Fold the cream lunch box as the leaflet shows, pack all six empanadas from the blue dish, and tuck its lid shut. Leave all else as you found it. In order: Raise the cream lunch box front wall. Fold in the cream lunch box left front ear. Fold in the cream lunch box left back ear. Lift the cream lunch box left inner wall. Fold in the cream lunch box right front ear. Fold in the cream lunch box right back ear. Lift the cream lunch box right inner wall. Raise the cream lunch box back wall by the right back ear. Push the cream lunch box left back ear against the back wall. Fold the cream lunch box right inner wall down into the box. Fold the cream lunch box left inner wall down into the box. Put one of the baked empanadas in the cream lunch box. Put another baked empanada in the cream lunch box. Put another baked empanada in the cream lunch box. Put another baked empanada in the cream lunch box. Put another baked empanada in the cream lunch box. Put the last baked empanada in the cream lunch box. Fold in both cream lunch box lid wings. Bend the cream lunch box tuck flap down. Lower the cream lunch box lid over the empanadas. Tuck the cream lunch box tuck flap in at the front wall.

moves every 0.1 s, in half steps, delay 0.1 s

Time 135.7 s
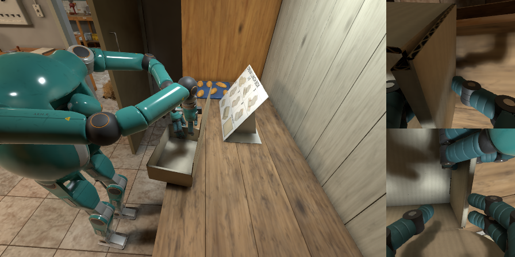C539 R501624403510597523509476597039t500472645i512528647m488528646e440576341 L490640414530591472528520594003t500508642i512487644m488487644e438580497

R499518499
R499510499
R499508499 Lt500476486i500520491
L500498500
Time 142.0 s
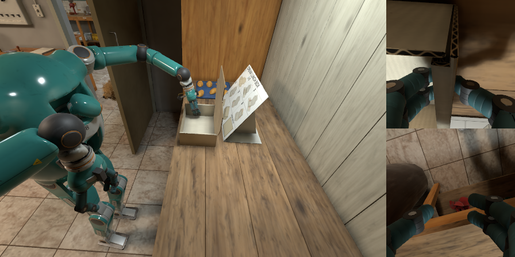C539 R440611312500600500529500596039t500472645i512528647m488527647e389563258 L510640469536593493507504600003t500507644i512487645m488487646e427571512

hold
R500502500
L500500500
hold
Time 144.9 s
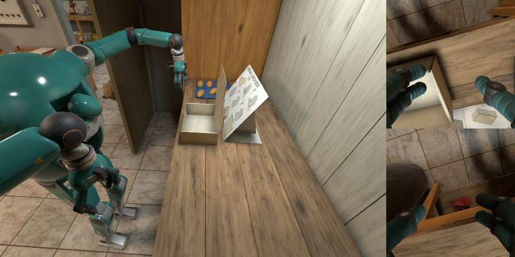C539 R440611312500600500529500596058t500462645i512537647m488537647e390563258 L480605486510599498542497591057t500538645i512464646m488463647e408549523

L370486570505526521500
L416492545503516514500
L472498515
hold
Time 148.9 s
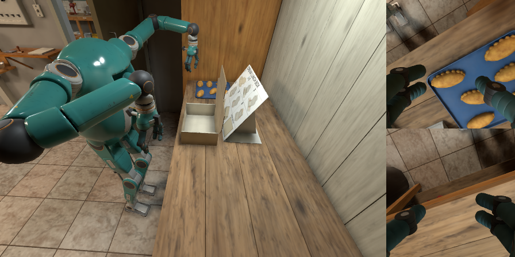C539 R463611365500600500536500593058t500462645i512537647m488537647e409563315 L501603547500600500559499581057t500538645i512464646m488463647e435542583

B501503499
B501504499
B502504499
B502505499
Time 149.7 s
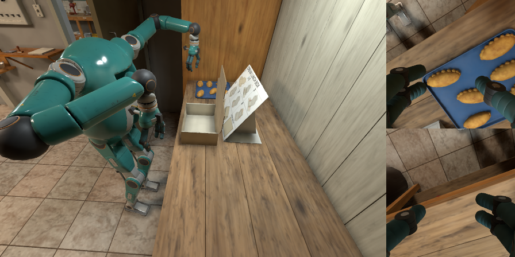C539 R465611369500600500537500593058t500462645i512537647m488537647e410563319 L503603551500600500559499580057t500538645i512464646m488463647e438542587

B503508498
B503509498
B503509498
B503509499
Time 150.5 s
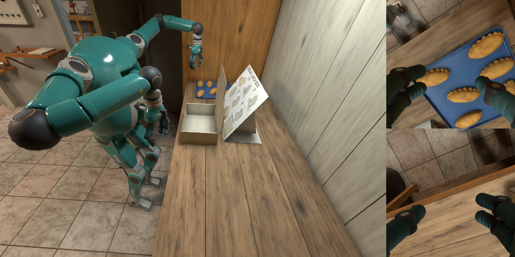C539 R469611376500600500538500592058t500462645i512537647m488537647e413563327 L509603557500600500560499580057t500538645i512464646m488463647e443542594

B503510498
B503510498
B503509498
B503509498
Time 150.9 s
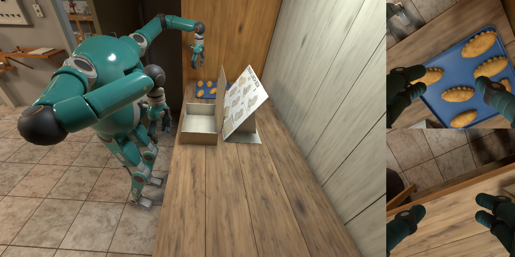C539 R470611380500600500539500592058t500462645i512537647m488537647e415563330 L512603560500600500561499579057t500538645i512464646m488463647e446542598

B503509498
B503509499
B503508499
B503508499
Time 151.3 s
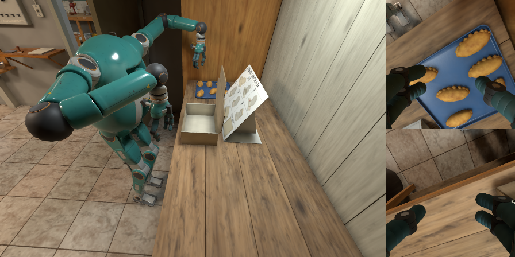C539 R472611383500600500539500592058t500462645i512537647m488537647e416563334 L514603563500600500561500579057t500538645i512464646m488463647e449542601

B503507498
B502506499
B502506499
B502505499
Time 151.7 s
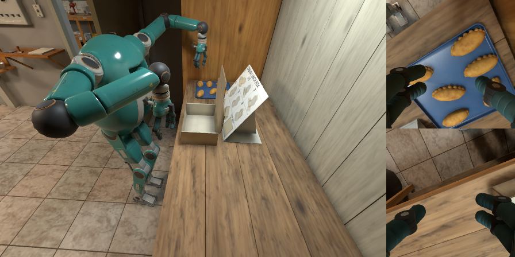C539 R473611385500600500539500592058t500462645i512537647m488537647e417563336 L516603565500600500562499579057t500538645i512464646m488463647e451542603

B501504499
B501503499
B501503500
hold
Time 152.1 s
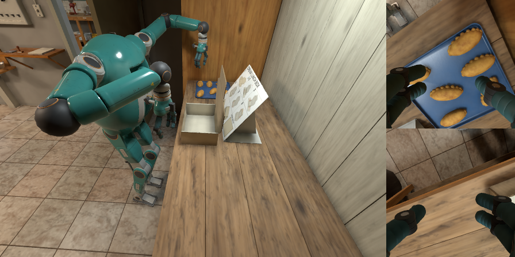C539 R474611386500600500540500592058t500462645i512537647m488537647e418563338 L517603566500600500562499579057t500538645i512464646m488463647e452542605

hold
hold
hold
hold
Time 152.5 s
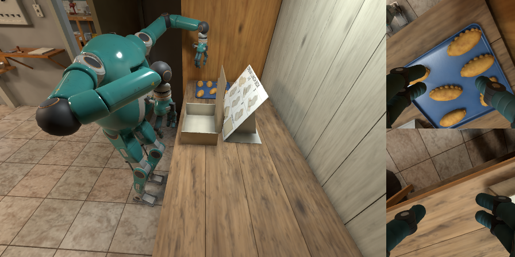C539 R474611386500600500539500592058t500462645i512537647m488537647e418563338 L517603567500600500562499579057t500538645i512464646m488463647e452542605

hold
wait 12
R504490554530484501500
R509480604557466501500
R503468616567460502500
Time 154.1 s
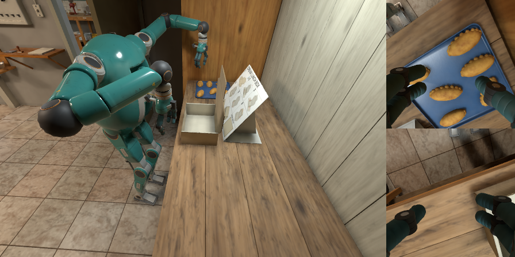C539 R475608398499598521528480594058t500462645i512537647m488537647e420566338 L517603567500600500562499579057t500538645i512464646m488463647e452542605

R496454612569460502500
R487438601569460502500
R479426590568460504500
R472416573568460504500
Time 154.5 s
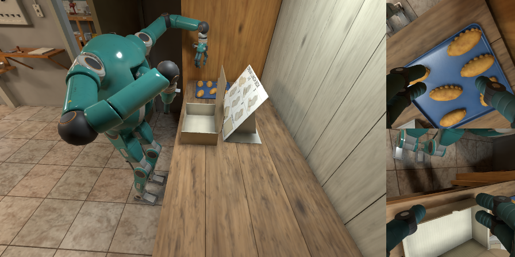C539 R471592424481570568499430572058t500462645i512537647m488537647e426576341 L517603567500600500562499579057t500538645i512464646m488463647e452542605

R468406558568460504500
R463398539568460504500
R464402524564462502500
R478440509540478502500
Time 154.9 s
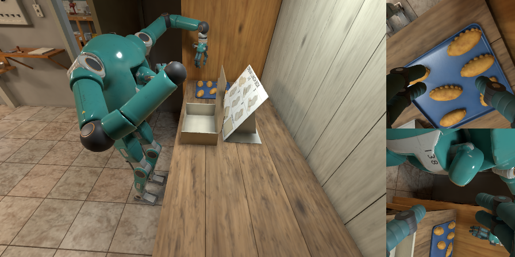C539 R464570432458532585485405529058t500462645i512537647m488537647e433588347 L517603567500600500562499579057t500538645i512464646m488463647e452542605

R492480503513492501500
hold
R500502500
Re496494496
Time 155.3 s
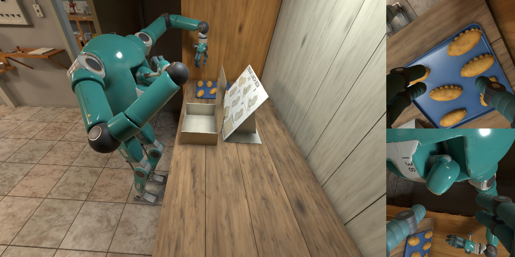C539 R463569432457530585485405526058t500462645i512537647m488537647e434589348 L517603567500600500562499579057t500538645i512464646m488463647e452542605

hold
B501498500
B503492499
B506484499
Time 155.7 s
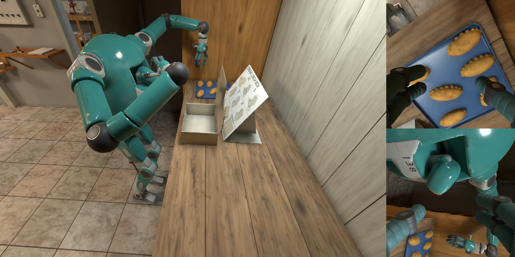C539 R463569431457531585485405527058t500462645i512537647m488537647e433588346 L517603566500600500562500579057t500538645i512464646m488463647e453542603

B509477499
B511472498
B512470497
B512471498
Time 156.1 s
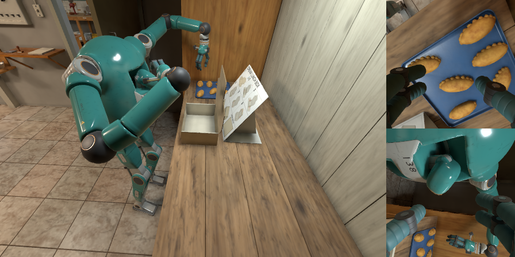C539 R465569416457531585485405527058t500462645i512537647m488537647e435588334 L520603550500600500562499578057t500538645i512464646m488463647e455542591

B510474498
B508480498
B505487499
hold
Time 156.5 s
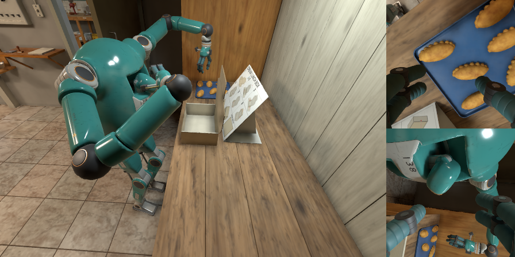C539 R466570407458530585485405527058t500462645i512537647m488537647e435588324 L522603541500600501562499578057t500538645i512464646m488463647e458542580

hold
hold
hold
hold
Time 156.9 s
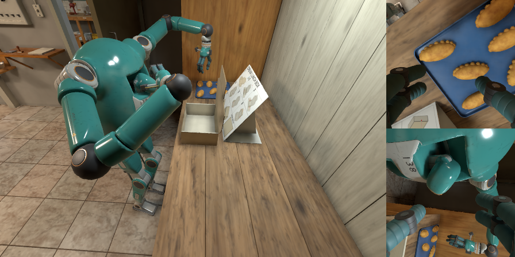C539 R466569408458531585485405527058t500462645i512537647m488537647e435588324 L522603542500600500563499578057t500538645i512464646m488463647e457542581

hold
hold
hold
R506526464472516498500 L493516493500532500500
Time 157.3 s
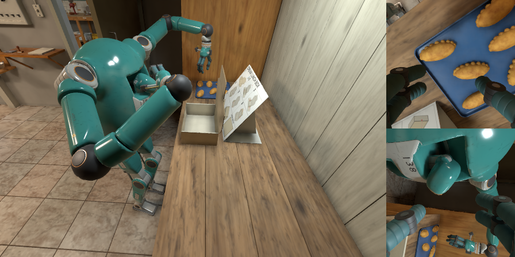C539 R466569408458531585485405527058t500462645i512537647m488537647e435588324 L522603542500600500562499578057t500538645i512464646m488463647e457542581

R512556429442534497500 L487536485500564500500
R514566415432540496500 L483546484499576501500
R515570418433540498500 L485550486499576501500
R517570420432540499500e448430476 L491554489499576501500
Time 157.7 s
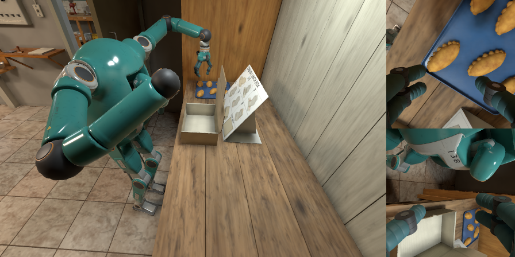C539 R470586388483573566501433574058t500462645i512537647m488537647e422574315 L518614538500600500596500528057t500538645i512464646m488463647e457543581

R519570422432540499500 L491554489499574501500
R519570422432540496500 L491552492497566500500
R519572422432540496500 L493552493499554499500
R518572423433540498500 L496554496500538500500
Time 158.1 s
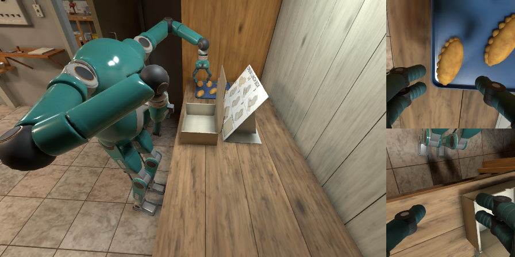C539 R474603369498597524527478594058t500462645i512537647m488537647e416564313 L517626536501600500598499483057t500538645i512464646m488463647e459546581

R518566429438536499500 L497552497500526500500
R513540454460522498500 L499532499
R505512486486508498500 L499510499500504500500
hold
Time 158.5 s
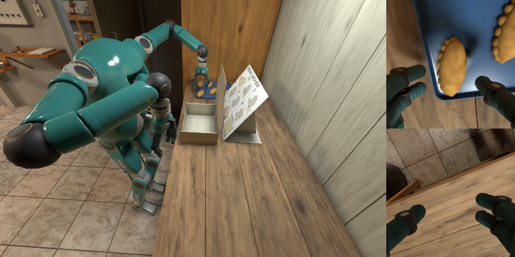C539 R476610361501600500540500592058t500462645i512537647m488537647e419564314 L516632536501600500597499474057t500538645i512464646m488463647e461549581

hold
hold
hold
R500502500
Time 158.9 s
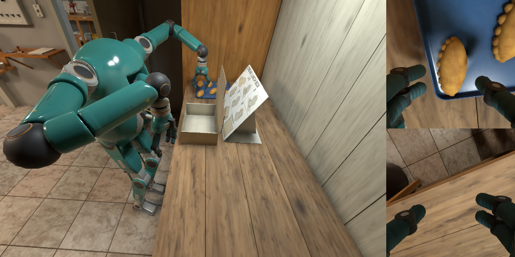C539 R476610361501600500540500592058t500462645i512537647m488537647e419564314 L516632536501600500597499474057t500538645i512464646m488463647e461549581

R501504501 L501502499
R501504501
L501502501
hold
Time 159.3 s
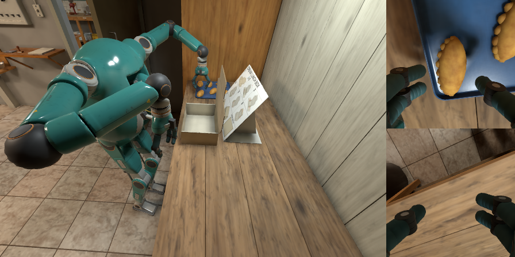C539 R477611361501600500540499592058t500462645i512537647m488537647e419564314 L517632536501600500597499474057t500538645i512464646m488463647e461550581

hold
L499522501
L500542503500502500500
L503540503
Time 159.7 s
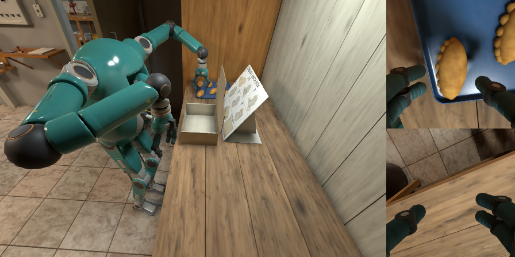C539 R476611361501600500540499592058t500462645i512537647m488537647e419564314 L517637536500600500596500473057t500538645i512464646m488463647e462552581

L507526501500502500500
L510512498
L514504497
L524500492
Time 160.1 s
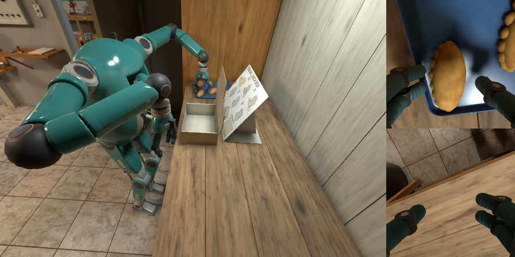C539 R476611361501600500540499592058t500462645i512537647m488537647e419564314 L519640536500600500596500473057t500538645i512464646m488463647e464554580

L528500491
L518500495
hold
hold
